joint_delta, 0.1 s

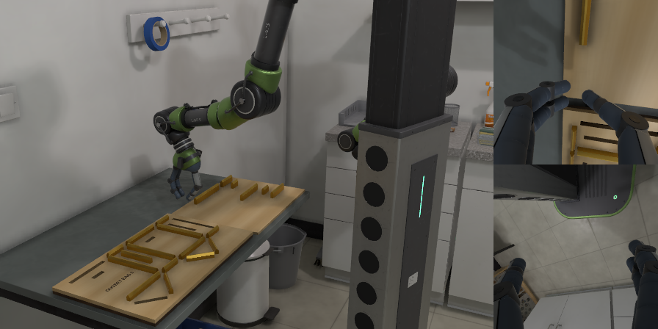R joints 0 -28 84 0 -112 0, 71 -221 804, -28 0 -96, 96 0 -28, 126, tips 0 -75 146, 12 74 147, -12 74 147. L joints 8 10 68 6 -110 11, 464 272 866, 11 5 -99, -94 -33 -12, 15, tips 0 17 145, 12 -15 146, -12 -16 147. Torso joints 827. Base. Camera -803 1182 1484, 70 -64 -32, -68 -73 -1

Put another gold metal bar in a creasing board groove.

R500500500500500500500i500500500m500500500 L407545437558527597501t500500500i500500500m500500500
